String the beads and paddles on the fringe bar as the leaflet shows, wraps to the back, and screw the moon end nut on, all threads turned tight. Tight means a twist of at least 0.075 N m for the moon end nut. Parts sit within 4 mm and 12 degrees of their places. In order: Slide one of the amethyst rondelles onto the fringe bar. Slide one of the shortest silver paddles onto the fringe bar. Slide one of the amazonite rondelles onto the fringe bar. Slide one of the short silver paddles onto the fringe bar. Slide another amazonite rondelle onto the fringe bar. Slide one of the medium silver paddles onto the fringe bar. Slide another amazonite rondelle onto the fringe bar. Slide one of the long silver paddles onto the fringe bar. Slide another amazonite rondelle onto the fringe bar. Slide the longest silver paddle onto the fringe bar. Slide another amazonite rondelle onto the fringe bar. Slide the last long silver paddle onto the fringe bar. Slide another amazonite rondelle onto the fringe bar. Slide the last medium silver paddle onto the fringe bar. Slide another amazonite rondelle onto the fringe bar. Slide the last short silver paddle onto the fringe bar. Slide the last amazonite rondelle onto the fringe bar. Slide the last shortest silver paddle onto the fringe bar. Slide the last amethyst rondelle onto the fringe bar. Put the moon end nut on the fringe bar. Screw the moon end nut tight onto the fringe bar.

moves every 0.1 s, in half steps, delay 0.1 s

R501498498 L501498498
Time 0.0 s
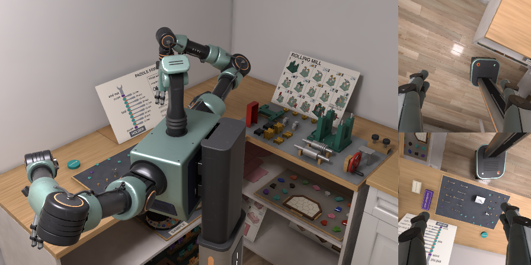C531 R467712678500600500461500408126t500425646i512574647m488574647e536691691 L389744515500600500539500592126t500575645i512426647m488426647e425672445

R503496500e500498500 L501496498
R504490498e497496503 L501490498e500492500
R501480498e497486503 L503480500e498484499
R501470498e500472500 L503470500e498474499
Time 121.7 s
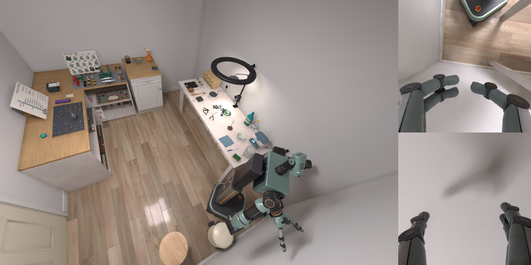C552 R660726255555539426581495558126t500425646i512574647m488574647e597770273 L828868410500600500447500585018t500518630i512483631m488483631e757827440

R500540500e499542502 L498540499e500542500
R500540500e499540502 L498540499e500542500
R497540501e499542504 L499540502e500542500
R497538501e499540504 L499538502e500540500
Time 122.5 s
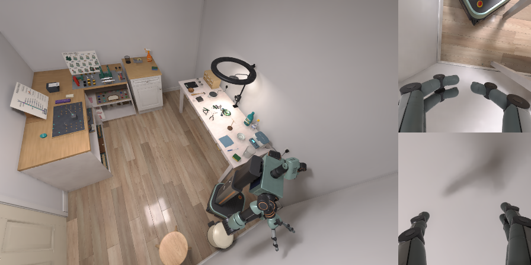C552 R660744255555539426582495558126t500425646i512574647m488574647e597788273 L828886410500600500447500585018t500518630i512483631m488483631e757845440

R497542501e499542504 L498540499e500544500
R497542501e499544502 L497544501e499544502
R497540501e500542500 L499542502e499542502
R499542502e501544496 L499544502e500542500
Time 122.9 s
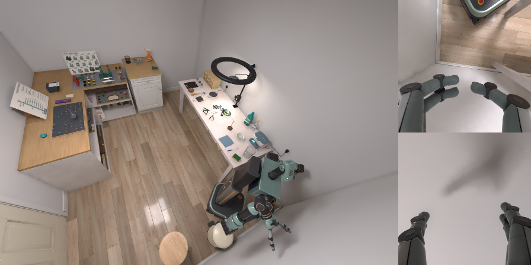C552 R660753255555539426582495558126t500425646i512574647m488574647e597797274 L828895410500600500447500585018t500518630i512483631m488483631e757854440

R500540500e499540502 L500538500e500540500
R500542500e500542500 L498540499e500542500
R498540499e499542502 L500538500e500542500
R497540501e499540504 L500540500e500542500
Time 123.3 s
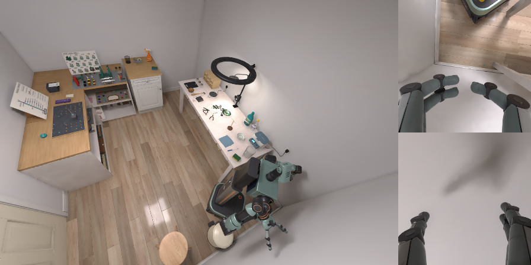C552 R660762255555539426582495558126t500425646i512574647m488574647e597806273 L828904410500600500447500585018t500518630i512483631m488483631e757863440

R497542501e500542500 L500542500e500542500
R499544502e501544498 L497544501e500544500
R500540500e499540502 L500538500e500542500
R500540500e499542502 L500540500e500542500
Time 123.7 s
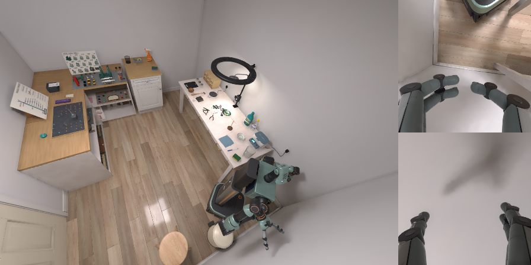C552 R660770255555539426582495558126t500425646i512574647m488574647e597815273 L828913410500600500447500585018t500518630i512483631m488483631e757872440

R498538499e499540504 L500538500e500542500
R497534501e495538513 L497534501e501542503
R497528501e491532520 L499526502e503536503
R499520502e495522513 L499520502e502526501
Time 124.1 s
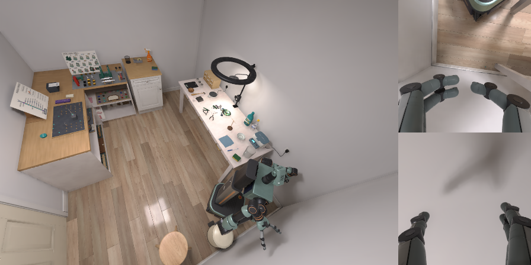C552 R660778255555539426582495558126t500425646i512574647m488574647e596823275 L828920410500600500447500585018t500518630i512483631m488483631e757881441

R499514502e499516502 L500514500e500516500
Re501508496 Le498508499
hold
hold
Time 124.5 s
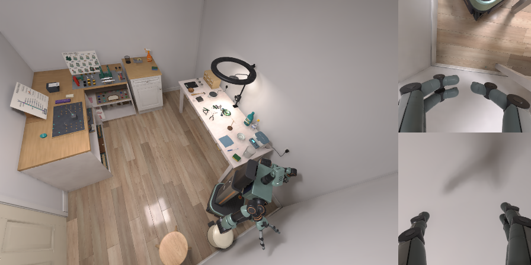C552 R660781255555539426582495558126t500425646i512574647m488574647e595827277 L828923410500600500447500585018t500518630i512483631m488483631e757884441

hold
R500502500 L498504499
R498508499e500508500 L498508499e500508500
R498514499e499516502 L500514500e499516502
R497520501e499522504 L499518502e501522503
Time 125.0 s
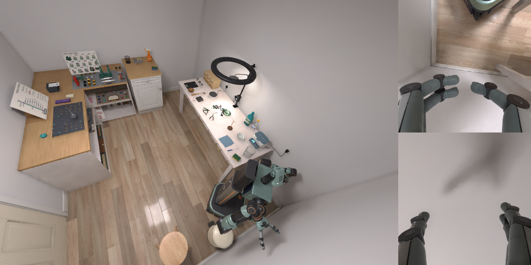C552 R660781255555539426581495558126t500425646i512574647m488574647e596827276 L828923410500600500447500585018t500518630i512483631m488483631e757885441

R499524502e499526502 L499524502e500526500
R500532500e500534500 L500532500e500534500
R500540500e500540500 L500538500e500540500
R498546499e501546496 L500544500e500544500
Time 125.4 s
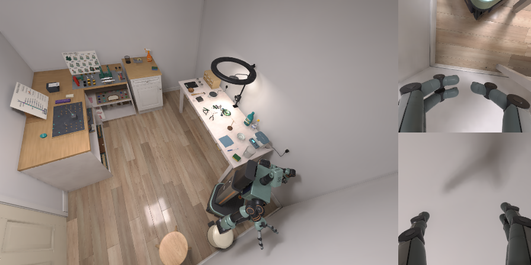C552 R660787255555539426582495558126t500425646i512574647m488574647e596833276 L828929410500600500447500585018t500518630i512483631m488483631e757891441

R497550501e503550491 L500550500e498546499
R498552499e508550484 L498554499e496546499
R500548500e504548489 L498548499e498546499
R500546500e502546494 L499546502e498546499
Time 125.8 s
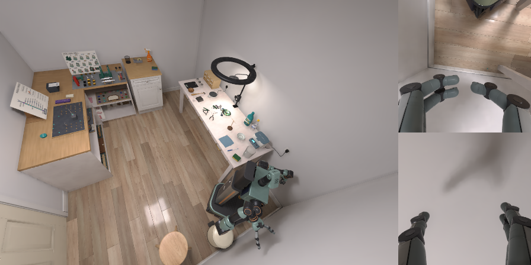C552 R660797255555539426582495558126t500425646i512574647m488574647e596843274 L828939410500600500447500585018t500518630i512483631m488483631e757900440

R499542502e499542502 L500542500e500542500
R497542501e501542498 L500542500e500542500
R497542501e501542498 L500542500e500542500
R498540499e500542500 L500540500e500542500
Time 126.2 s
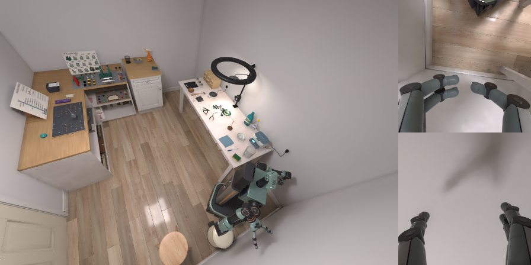C552 R660807255555539426582495558126t500425646i512574647m488574647e597852273 L828949410500600500447500585018t500518630i512483631m488483631e757909440

R500542500e500542500 L500540500e500542500
R500542500e499542504 L500540500e499544502
R500542500e499544502 L500542500e499544502
R497544501e501546498 L499546502e500544500
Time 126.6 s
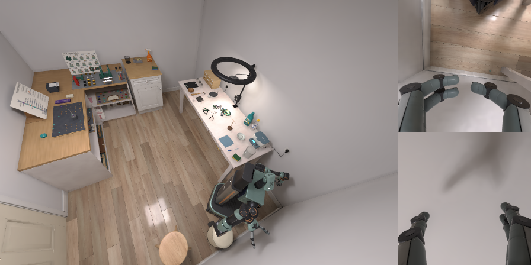C552 R660815255555539426582495558126t500425646i512574647m488574647e597861273 L828957410500600500447500585018t500518630i512483631m488483631e757918440

R497544501e501544496 L497544501e498544499
R500540500e500542500 L498540499e500542500
R500540500e499542504 L500540500e500542500
R500540500e499542504 L500540500e502542501
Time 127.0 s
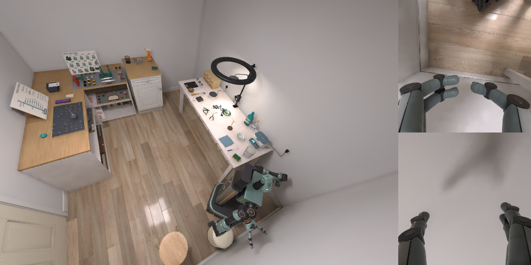C552 R660825255555539426582495558126t500425646i512574647m488574647e597870273 L827967410500600500447500585018t500518630i512483631m488483631e757927440

R497540501e499542504 L500538500e502542501
R497546501e501546498 L500544500e500544500
R497544501e500544500 L500542500e500544500
R500540500e500542500 L500540500e500542500
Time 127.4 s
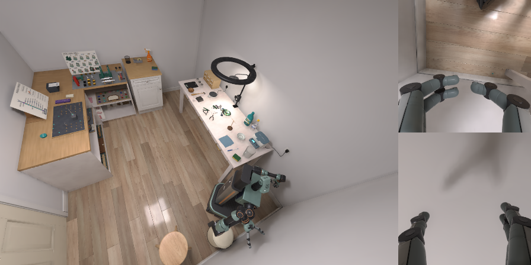C552 R660834255555539426582495558126t500425646i512574647m488574647e597880273 L828976410500600500447500585018t500518630i512483631m488483631e757936440

R500538500e499540502 L500538500e500542500
R500542500e501542498 L499542502e500542500
R500542500e500544500 L499542502e499544502
R499544502e501546498 L498544499e500544500
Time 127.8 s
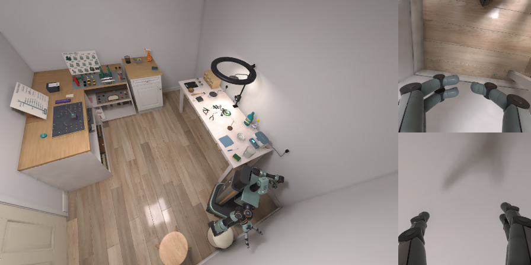C552 R660842255555539426582495558126t500425646i512574647m488574647e597888273 L828984410500600500447500585018t500518630i512483631m488483631e757945440

R497542501e500542500 L498542499e500542500
R498538499e499540504 L500538500e500540500
R498542499e501544498 L500542500e500544500
R500544500e501544498 L500542500e500544500
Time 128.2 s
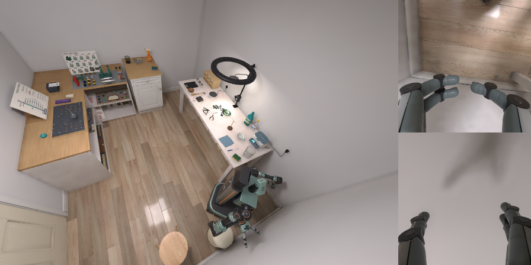C552 R660852255555539426582495558126t500425646i512574647m488574647e597897273 L827994410500600500447500585018t500518630i512483631m488483631e757954440

R500542500e499544502 L500542500e500544500
R499542502e499544504 L500542500e500544500
R499540502e499540504 L500540500e500542500
R498540499e499542502 L500540500e500542500
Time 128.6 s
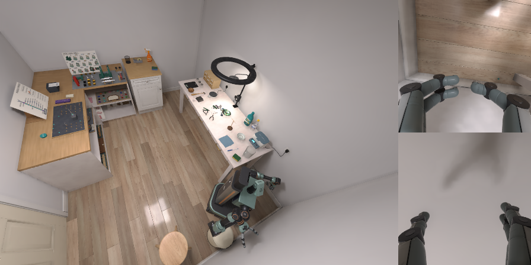C552 R660860255555539426582495558126t500425646i512574647m488574647e597906274 L828999410500600500447500585018t500518630i512483631m488483631e757964440

R498544499e501544498 L500544500e500544500
R500544500e501546498 L499544502e499544502
R500546500e501546498 L497544501e499544502
R499542502e499544504 L500542500e500544500
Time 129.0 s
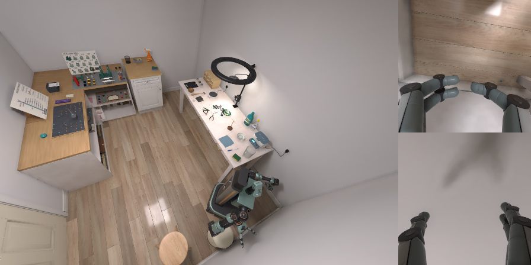C552 R660870255555539426582495558126t500425646i512574647m488574647e597916273 L828999410500600500447500585018t500518630i512483631m488483631e757973440

R497538501e497540508 L500538500e502542501
R498530499e492534516 L500530500e504538501
R500524500e492528516 L500524500e503534503
R499516502e497518509 L500516500e502522501
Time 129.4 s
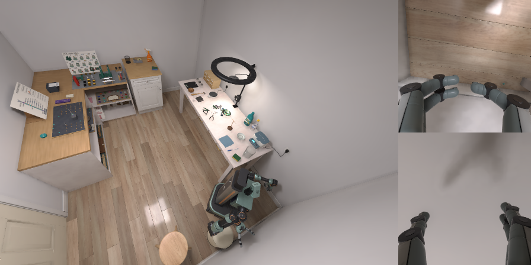C552 R660878255555539426582495558126t500425646i512574647m488574647e596924275 L828999410500600500447500585018t500518630i512483631m488483631e757982441

R499512502e500512500 L500510500e500512500
hold
hold
hold
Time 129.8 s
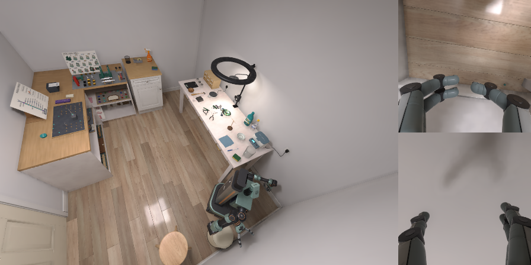C552 R660881255555539426582495558126t500425646i512574647m488574647e595927277 L828999410500600500447500585018t500518630i512483631m488483631e757984441

R500504500e501506498 L500506500
R500516500e501516498 L500516500e500516500
R498532499e500532500 L498530499e500532500
R498546499e501546496 L498544499e498544499
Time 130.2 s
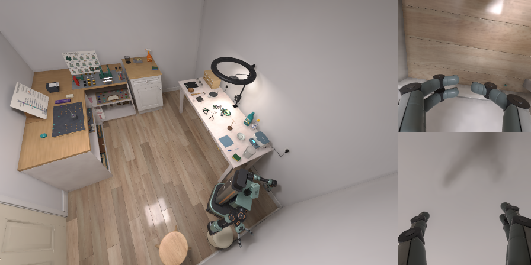C552 R660883255555539426582495558126t500425646i512574647m488574647e596928276 L828999410500600500447500585018t500518630i512483631m488483631e757986441

R498554499e505552485 L500554500e496548499
R500554500e508552482 L500556500e496546499
R500546500e503546492 L499548502e498544499
R499544502e500544500 L499542502e500544500
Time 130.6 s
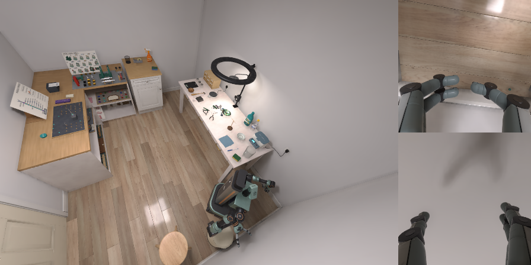C552 R660894255555539426581495558126t500425646i512574647m488574647e597938273 L827999410500600500447500585018t500518630i512483631m488483631e757995440

R499542502e499542502 L500540500e500542500
R498540499e499542502 L500540500e500542500
R498538499e499540504 L500540500e500542500
R500534500e495538513 L500534500e502540501
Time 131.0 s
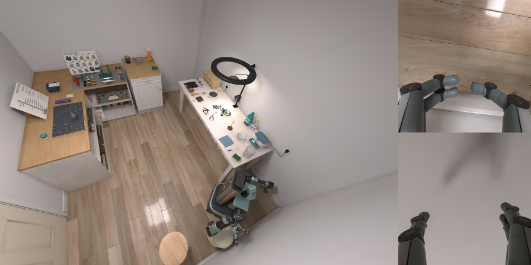C552 R660903255555539426582495558126t500425646i512574647m488574647e597947273 L827999410500600500447500585018t500518630i512483631m488483631e757999440

R500524500e490528522 L500522500e504534501
Re495512515
hold
hold
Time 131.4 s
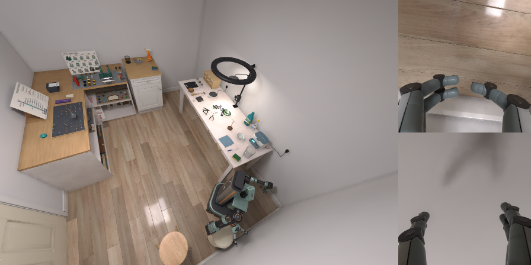C552 R660907254555539426582495558126t500425646i512574647m488574647e595953277 L827999410500600500447500585018t500518630i512483631m488483631e757999441

hold
hold
L497506520
L498514544501502498500
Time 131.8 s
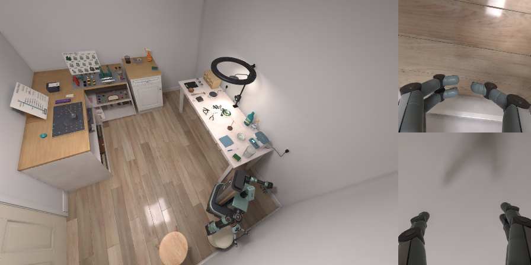C552 R660907254555539426582495558126t500425646i512574647m488574647e595953276 L827999411500600500447500585018t500518630i512483631m488483631e757999441

R499500502 L495522570
L492526590499504497500
L492528599499504496500
L492528599499504496500
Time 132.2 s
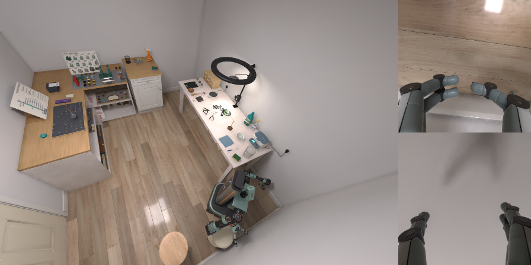C552 R660907255555539426582495558126t500425646i512574647m488574647e595953277 L826999426501600500449501586018t500518630i512483631m488483631e754999454

L493530601501504496500
L493530601501504496500
L492530597499504497500
L491530600499504497500
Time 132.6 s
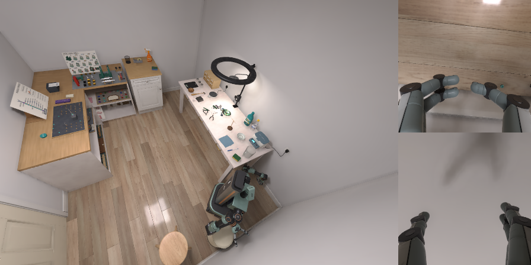C552 R660907255555539426582495558126t500425646i512574647m488574647e595953277 L825999447504600500451502587018t500518630i512483631m488483631e749993470

L493528601501504496500
L494528597501504496500
L494532597501504496500
L494538591
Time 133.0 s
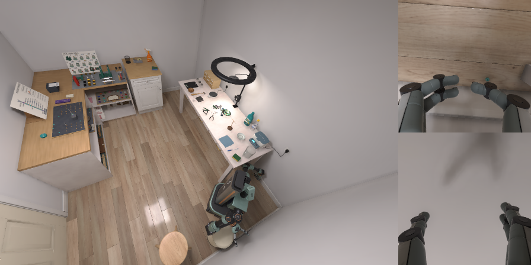C552 R660907255555539426582495558126t500425646i512574647m488574647e595953277 L824999465506600500453503588018t500518630i512483631m488483631e746983478

L500542574501502498500
L505548559501502498500
L508554545
L510552533501500498500
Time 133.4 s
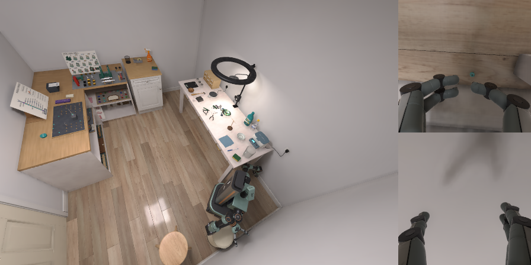C552 R660907255555539426581495558126t500425646i512574647m488574647e595953276 L824999482507600499455504589018t500518630i512483631m488483631e747987475

L507544522
L507534515
L506522508
hold
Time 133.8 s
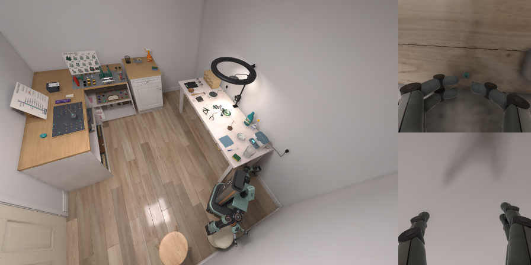C552 R660907255555539426581495558126t500425646i512574647m488574647e595953276 L826999487508600499455504589018t500518630i512483631m488483631e752994467

L500502500
L500500500
hold
hold
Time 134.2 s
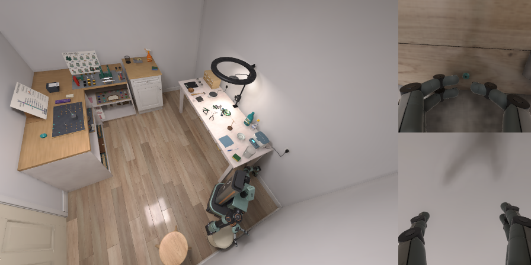C552 R660907255555539426582495558126t500425646i512574647m488574647e595953276 L826999488508600500455504589018t500518630i512483631m488483631e753995466

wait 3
L501498498
hold
L501498498
hold
hold
L502510501
L505522504
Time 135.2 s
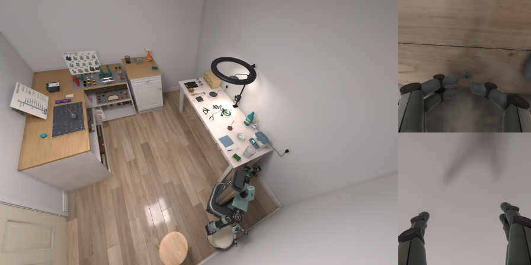C552 R660907255555539426582495558126t500425646i512574647m488574647e595953277 L826999487508600500455504589018t500518630i512483631m488483631e753995466

L503526503
L501520503
L500514500
L500506500
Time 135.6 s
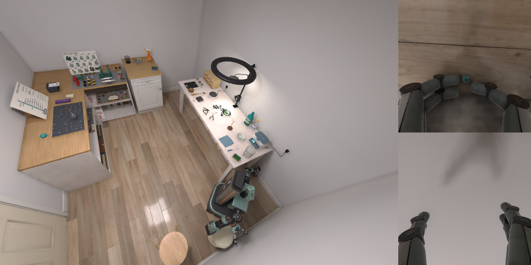C552 R660907255555539426582495558126t500425646i512574647m488574647e595953276 L827999488508600499455504589018t500518630i512483631m488483631e757997461

L500502500
hold
hold
hold
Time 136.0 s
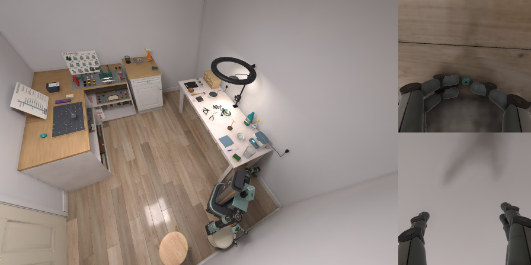C552 R660907255555539426582495558126t500425646i512574647m488574647e595953276 L827999488508600500455504589018t500518630i512483631m488483631e758997460

L500502500
L500506500
L500504500
hold
hold
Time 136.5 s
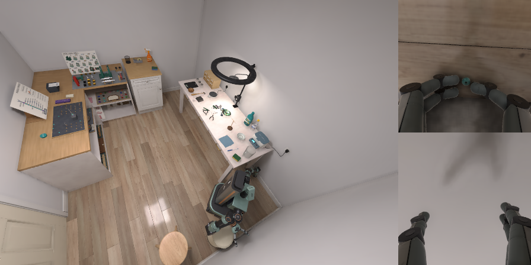C552 R660907255555539426582495558126t500425646i512574647m488574647e595953276 L827999488508600500455504589018t500518629i512483631m488483631e758998459

hold
L498500499t500495500i500504500m500505500
Li500505500
Lt500495500i500505500m500505500
L499500502t500496500i500505500m500505499
Li500505500m500505499
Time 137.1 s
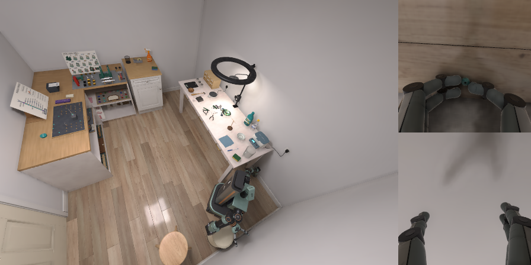C552 R660907255555539426582495558126t500425646i512574647m488574647e595953276 L827999488508600500455504589010t500514629i512487630m488487631e758998460

L500500500t500502500i500500501m500505500
Li500499500m500505500
Lm500504500
Lt500498499i500502499m500500499
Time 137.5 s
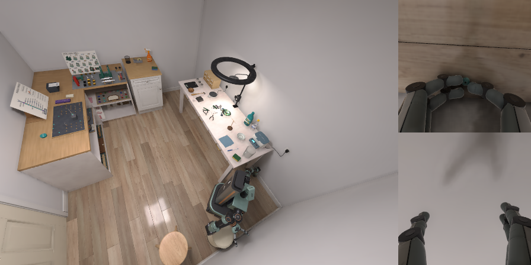C552 R660907255555539426582495558126t500425646i512574647m488574647e595953276 L827999488508600500455504589006t500513629i512489631m488492630e758998460

Lt500496499i500503499m500500499
hold
Li500503499
Lt500497499i500504499
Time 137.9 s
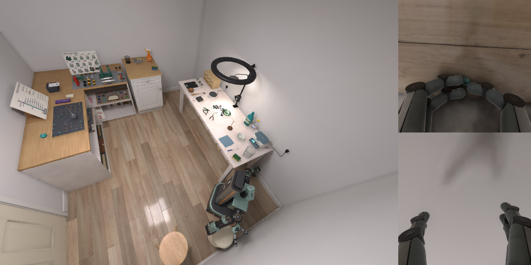C552 R660907255555539426582495558126t500425646i512574647m488574647e595953276 L827999488508600500455504589004t500513629i512489630m488494630e758998460

hold
hold
L500494500
L500486500
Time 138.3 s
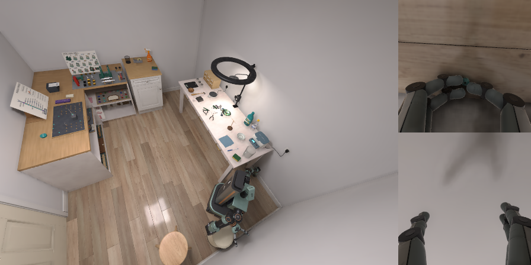C552 R660907255555539426582495558126t500425646i512574647m488574647e595953276 L827999488508600500455504589003t500512629i512489630m488494630e758998460

L496482494
L492482487501502503500
L486486478500502506500
L482490473500500506500
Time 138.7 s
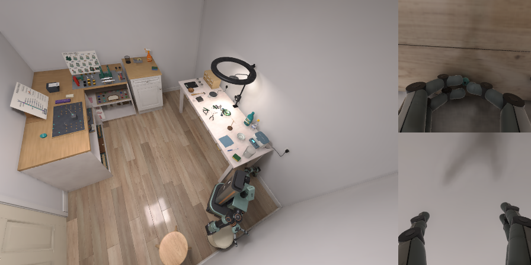C552 R660907255555539426582495558126t500425646i512574647m488574647e595953277 L826999487507600500455503589003t500512629i512489631m488494630e754997463

L478492471500500506500
L480492472500500506500
L484492473500500506500
L484494478
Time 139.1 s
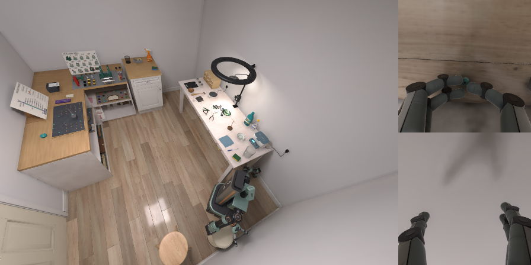C552 R660907255555539426582495558126t500425646i512574647m488574647e595953277 L822999481503600500456501590003t500512629i512489631m488494630e750997466

L490496486499500504500
L496498494
hold
L501498498
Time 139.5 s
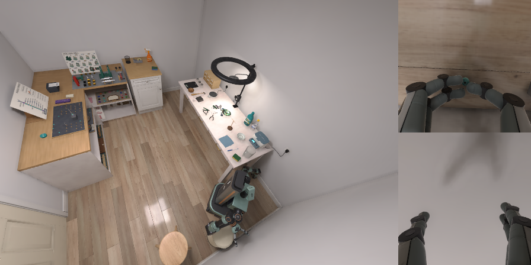C552 R660907255555539426582495558126t500425646i512574647m488574647e595953277 L820999478500600500456500590003t500512629i512489631m488494630e748997467

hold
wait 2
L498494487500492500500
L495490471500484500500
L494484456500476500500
